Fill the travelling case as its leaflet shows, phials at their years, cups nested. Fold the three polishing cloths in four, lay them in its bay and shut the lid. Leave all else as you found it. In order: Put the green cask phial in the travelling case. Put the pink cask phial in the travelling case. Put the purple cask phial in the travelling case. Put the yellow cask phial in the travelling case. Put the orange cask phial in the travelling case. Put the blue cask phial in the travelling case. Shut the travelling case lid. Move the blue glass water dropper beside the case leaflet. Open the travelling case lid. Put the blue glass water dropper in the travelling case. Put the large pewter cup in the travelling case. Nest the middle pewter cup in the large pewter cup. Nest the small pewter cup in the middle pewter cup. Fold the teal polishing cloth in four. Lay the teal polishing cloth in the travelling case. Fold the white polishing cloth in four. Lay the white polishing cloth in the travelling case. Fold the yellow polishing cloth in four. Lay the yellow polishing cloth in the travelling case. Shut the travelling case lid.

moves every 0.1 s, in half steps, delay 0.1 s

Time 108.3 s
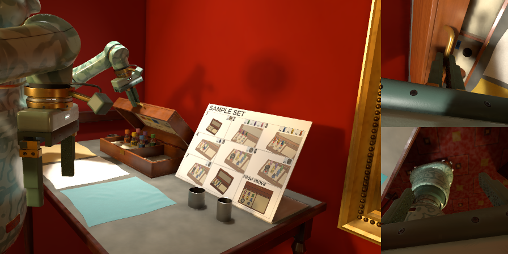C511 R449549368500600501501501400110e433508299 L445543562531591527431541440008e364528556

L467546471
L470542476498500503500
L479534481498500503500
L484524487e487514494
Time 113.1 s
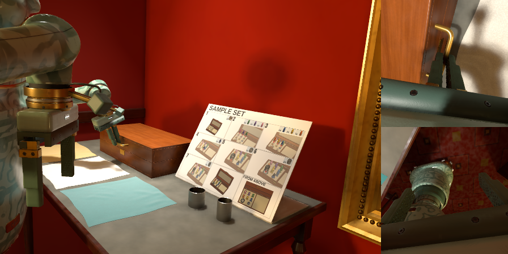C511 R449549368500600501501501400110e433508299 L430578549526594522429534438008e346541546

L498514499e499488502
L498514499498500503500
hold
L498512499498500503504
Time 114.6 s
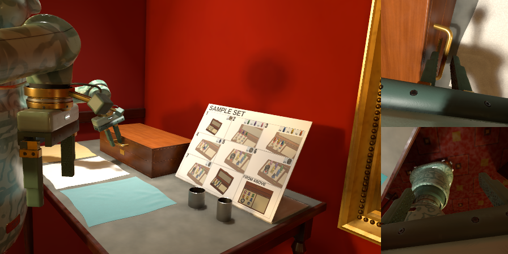C511 R449549368500600500501500400110e433508299 L430577549525594521429533438022e345538547

L498444499497498501506e510492511
L521448519493492496500
L547456538488484492504
L563464551487478491500
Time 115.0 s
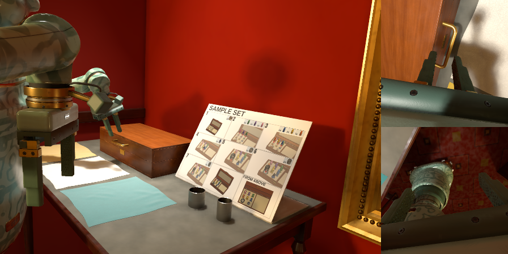C511 R449549368500600501501501400110e433508299 L431566550526594520431533436028e348536549

L571468556488476490504
L575474554486478488500e567492525
L581480548485480490500e568490523
L589492539483484493500e575484521
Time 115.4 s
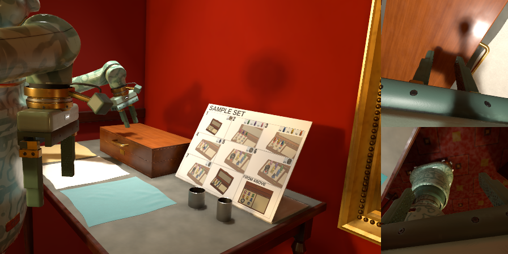C511 R449549368500600501501501400110e433508298 L445560561530594515445529422036e361533555

L593500530480486494500
L594506524480488494500
L594508524480488494503
L597506523478488493500
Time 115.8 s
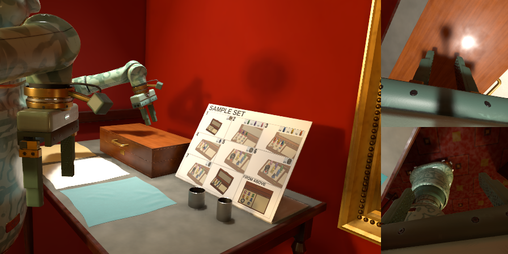C511 R449549368500600501501501400110e433508299 L468560568532595502455517412036e383525559

L598506521478488493500
L596508518480488494500
L595512512480488494500
L592518498489496495500
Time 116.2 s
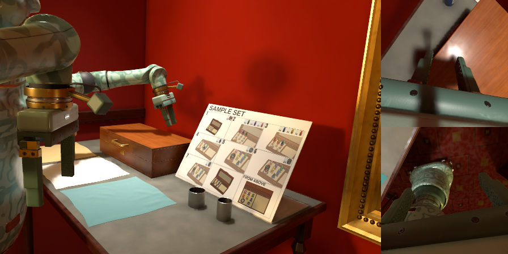C511 R449549368500600500501500400110e433508299 L486561572535593491463505407039e398518558

L586524482497506498500
L583528468499512497500
L576530464501512498500
L563528470501510498500
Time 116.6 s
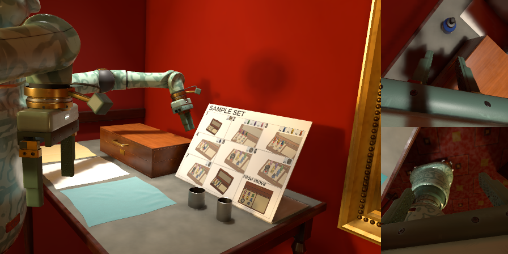C511 R449549368500600500501500400110e433508299 L507566568535592484460499408039e422516549

L553524475501508498500
L539518480501506498500
L529512485503506499500
L514504493
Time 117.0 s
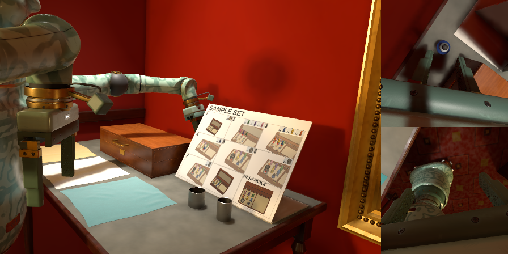C511 R449549368500600500501500400110e433508299 L518571562535592482455499411039e433518542

L504502498
hold
hold
hold
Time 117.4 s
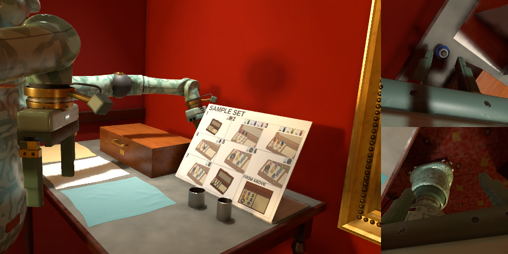C511 R449549368500600501501501400110e433508299 L519572562535592482454500411039e434519541

hold
L501504498
L504512498
L505522496
L505528496498500499497
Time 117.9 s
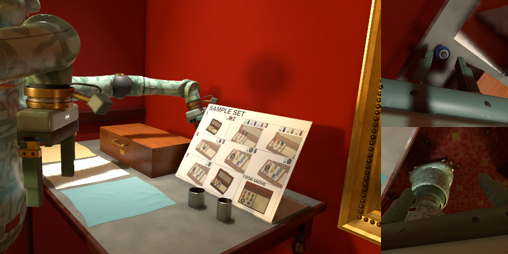C511 R449549368500600501501501400110e433508299 L520574562535592482454500411039e435519541

L505534496
L504534498500500500496
L503532499
L500526500
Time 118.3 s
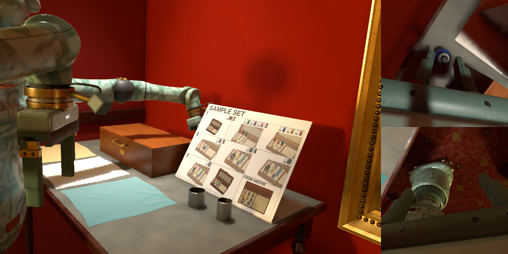C511 R449549368500600501501501400110e433508299 L521581561535592482454500411033e436523539

L501520498
L500512500
L500506500
hold
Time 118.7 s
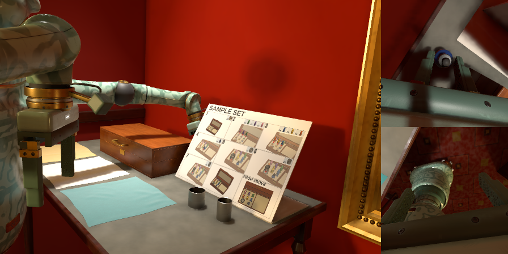C511 R449549368500600501501501400110e433508299 L521585561535592482454500411033e438526538

hold
L497498501500500500491
hold
hold
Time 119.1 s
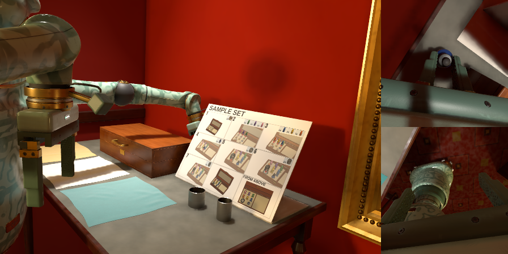C511 R449549368500600501501501400110e433508299 L521585561535592482454500411024e437526538

L500498500500500500488
hold
hold
hold
L498482499
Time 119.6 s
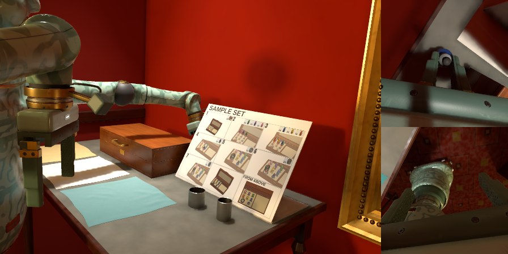C511 R449549368500600501501501400110e433508299 L521585561535592482454500411020e438526538

L498462499500500500490
L497438501
L493422500
L485408505
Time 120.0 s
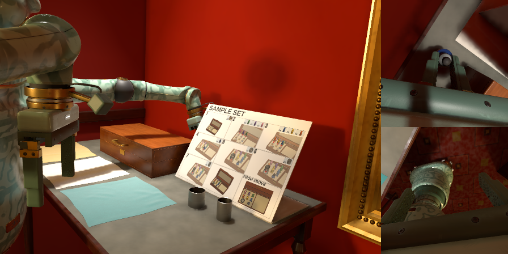C511 R449549368500600500501500400110e433508299 L521578561535592482454500411020e437522539

L476402511
L460414514500498500500
L439432520500492500500e427466545
L419456526498486499500e403482556
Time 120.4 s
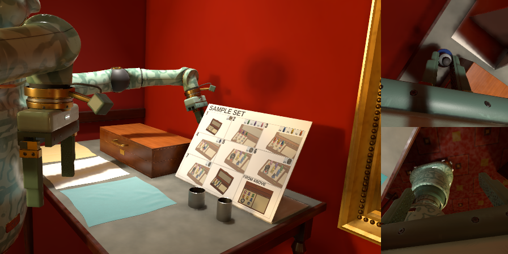C511 R450549368500600501501501400110e433508299 L516559563535592482455500411020e430513543

L405478521497482501500e392504556
L406490498497480501500e389522545
L413494469499482502500e397532533
L420498443499484502500
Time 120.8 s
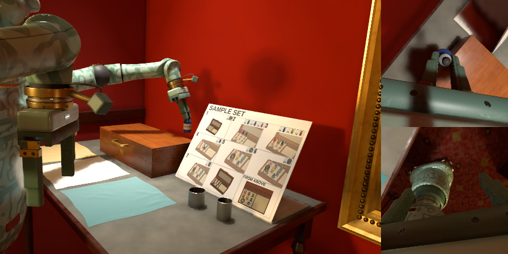C511 R449549368500600501501501400110e433508299 L497552566538592487466500406020e408513555

L427498426499484502500
L427500418499484502500
L429500418497484501500
L445500416497486501500e462526499
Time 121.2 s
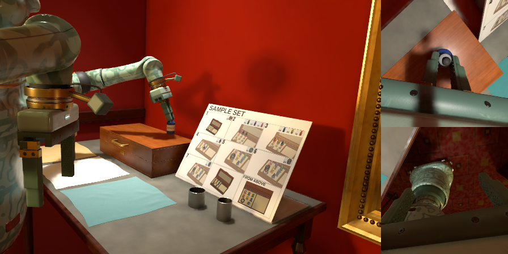C511 R449549368500600501501501400110e433508299 L479552550539592493480501402020e387523559

L466502410499488502500e488512500
L493504402499492502500e519492500
L518504397499496502500e544472498
L527504393497496501500e563460496
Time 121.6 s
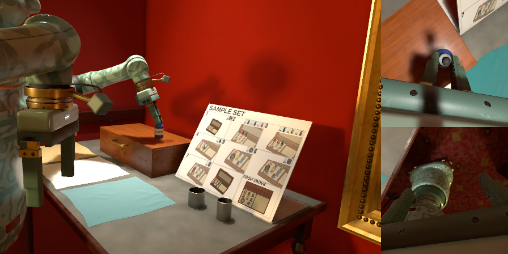C511 R449549368500600500501500400110e433508299 L474553531539592496488501401020e390521559

L529504394e568456487
L527504393498498499500e573452483
L528510396500498500500e580452476
L528532418500498500500e570468477
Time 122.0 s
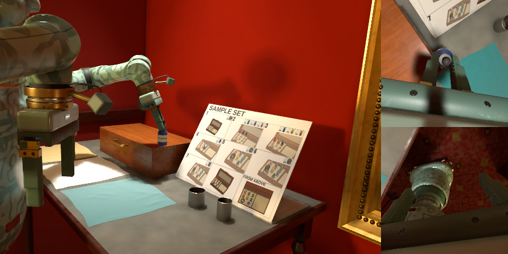C511 R449549368500600500501500400110e433508299 L479554511539592496490500400020e401514557

L525556444
L520574473
L518586490498500499500
L517582497
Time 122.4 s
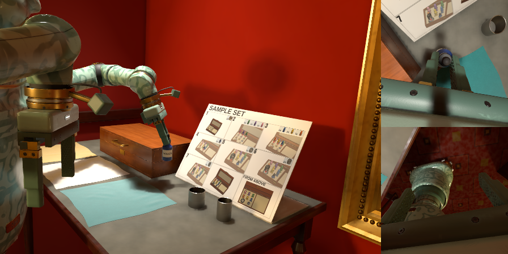C511 R449549368500600500501500400110e433508299 L485567498539592497491500400020e414512552

L514568497
L508550498
L504536501
L503526499
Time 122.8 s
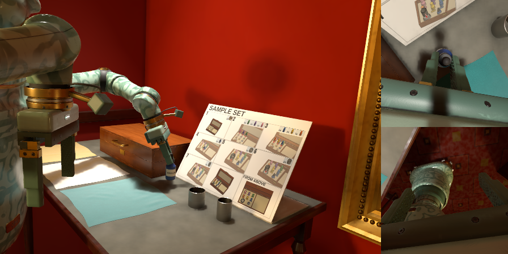C511 R449549368500600501501501400110e433508299 L488580498539592497492500400020e417516552

L501518498
L498512499
L497508501
hold
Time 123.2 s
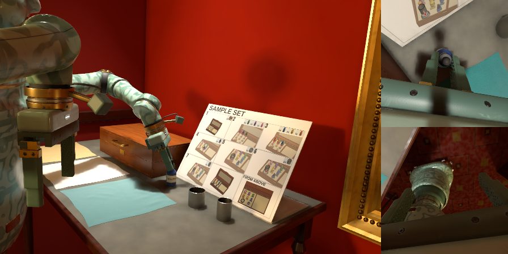C511 R449549368500600501501501400110e433508299 L488584498539592497492500400020e418517551

L500500500
hold
hold
L498500499
L498502499500500500518
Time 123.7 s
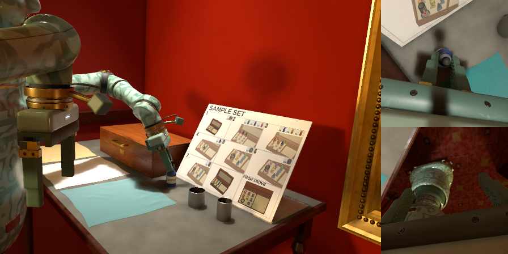C511 R449549368500600501501501400110e433508299 L488585498539592497492500400020e418517551

hold
hold
hold
L499496502
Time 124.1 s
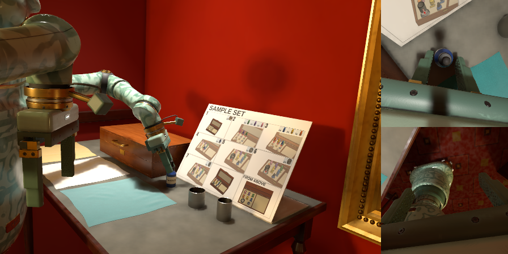C511 R449549368500600501501501400110e433508299 L488585498539592497492500400038e418517551

L496482502
L492464502e492486502
L484446502500500500503e481480507
L478436507e472482510
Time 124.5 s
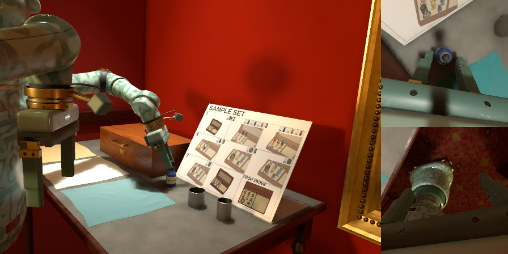C511 R449549368500600501501501400110e433509299 L487578498539592497491500400041e416515552

L460442524508508503497
L441456543516518505494
L427470557519524508500
L418480566522526507500
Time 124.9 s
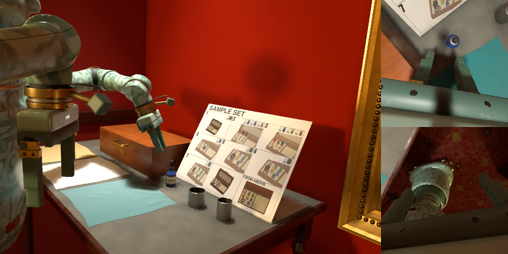C511 R449549368500600501501501400110e433508299 L477569505538593500483507402035e407514555

L416486569523528508500
L416486569523528508495
L416490569523526508500
L416496569522526510496
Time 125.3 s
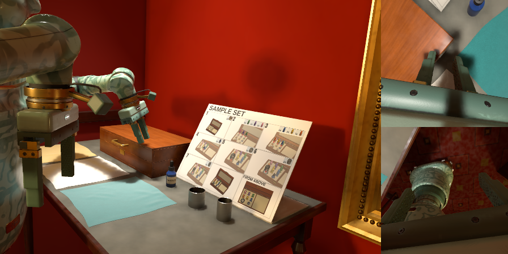C511 R449549368500600501501501400110e433508298 L460565519534594507462521410030e387524559

L415506571521528511500
L417514572520528513497e401542476
L419520569520526513500e405532469
L425520563518524512500e410522465
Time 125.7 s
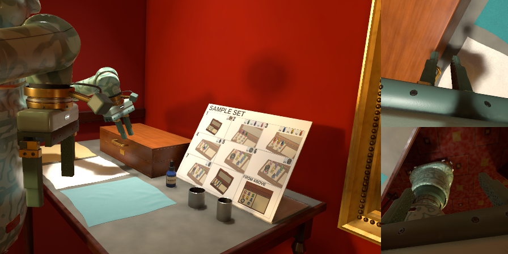C511 R449549368500600501501501400110e433508298 L441567536530594515441530425023e361537554

L435518555517520511500
L446514546513516509497
L460510536509512508500
L472506525506508506500
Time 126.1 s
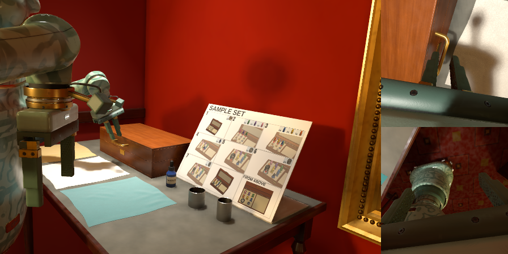C511 R449549368500600501501501400110e433508298 L430570545526594519431533435020e349539548

L484504513505504503500
hold
hold
hold
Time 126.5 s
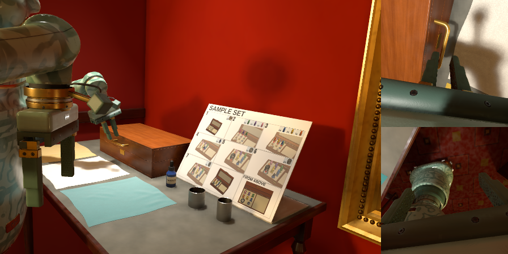C511 R449549368500600501501501400110e433508299 L428571548525594521428533438020e344538546

L504512505
L508522510500502500500e504510498
L509526508e506512499
L506524506e504510498
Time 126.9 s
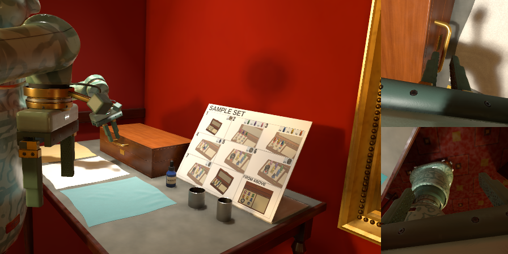C511 R449549368500600501501501400110e433508299 L429574549525594521428533439020e345539546

L504520505
L504518505
L505516503
L503512502
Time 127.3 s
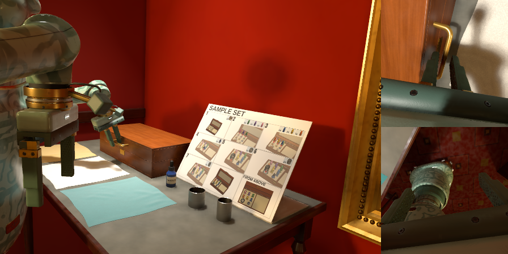C511 R449549368500600501501501400110e433509299 L430579550525594521428533439020e345540546

L502508501
hold
L500500500
L498500499500500500494
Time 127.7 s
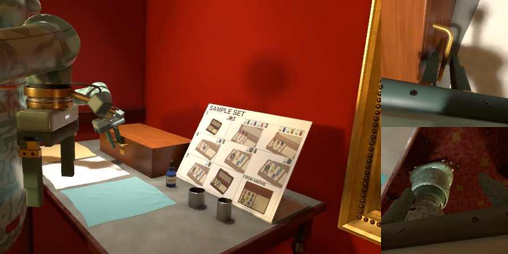C511 R449549368500600501501501400110e433509299 L430581550525594521428533439020e345540546

hold
L499500502500500500495
hold
L498500499499500502497
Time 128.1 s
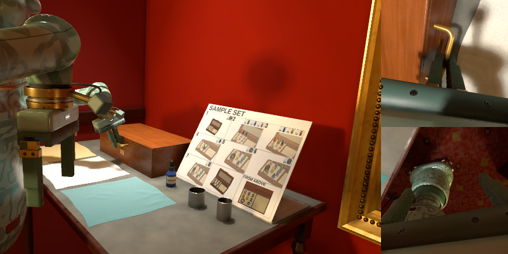C511 R449549368500600501501501400110e433509299 L431581550525594521428533439008e345540546

hold
hold
hold
L498490499
L498478499
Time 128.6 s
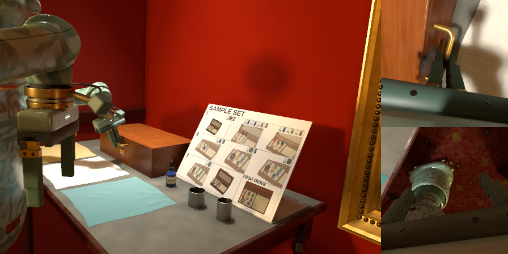C511 R449549368500600501501501400110e433509299 L431580550525595521428532438008e346540546

L500466500503502499500
L502460501e506498506
L505452503502502497500
L508442505
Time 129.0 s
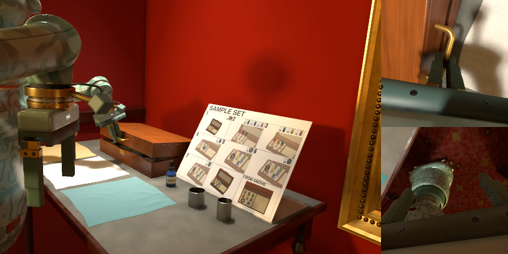C511 R450549368500600500501500400110e433508299 L431574551525594522428533439008e347539547

L512438510502500497500
L516434513
L522432517505502496500e533480519
L527430520e539482521
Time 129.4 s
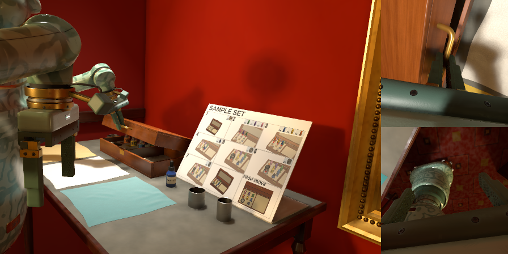C511 R449549368500600500501500400110e433508299 L435561554527594523429535439008e351534551

L531430525503500495500
L535434527503500495500
L538440530503500495500
L542442535503500495500
